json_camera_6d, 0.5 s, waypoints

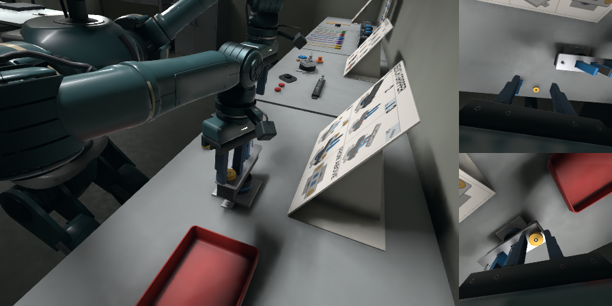R 1 38 557, -7 84 53, -69 35 -63, 35. L 61 -145 696, -7 84 53, -49 44 -76, 62. Base. Camera 428, 7 -84 -54
{"right": {"position": [0.001, 0.038, 0.557], "rotation": [0.720, 0.410, -0.560, -0.691, 0.346, -0.634], "gripper": 0.035}, "left": {"position": [0.061, -0.145, 0.696], "rotation": [0.870, 0.312, -0.381, -0.488, 0.437, -0.756], "gripper": 0.062}, "base": [0.000, 0.000, 0.000]}

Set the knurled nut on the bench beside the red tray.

{"right": {"position": [0.001, 0.038, 0.557], "rotation": [-0.365, 0.481, -0.797, -0.929, -0.248, 0.276], "gripper": 0.035}, "left": {"position": [0.060, -0.146, 0.696], "rotation": [0.873, 0.309, -0.378, -0.484, 0.440, -0.757], "gripper": 0.062}, "base": [-0.001, 0.000, 0.000]}
